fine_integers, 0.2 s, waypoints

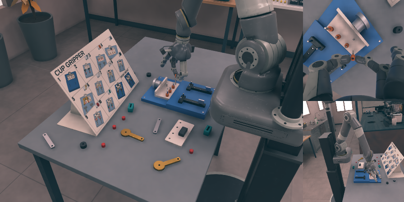R 394 -193 80, 6 6 -100, 69 -72 0, 10, tips 0 -20 158, 30 111 167, 0 14 160, -30 111 168. Base. Camera 62 821 750, 33 -72 -61, -91 -42 0
39442,-19266,7976,-28805,-11548,-1268,1015,0,-1955,15787,3034,11074,16744,0,1390,16001,-3034,11066,16751,0,0,0

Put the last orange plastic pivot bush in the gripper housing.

39492,-19120,7916,-28648,-11473,-1246,0,0,-1857,15719,3034,11064,16726,0,1136,15898,-3034,11047,16762,-3,0,-1
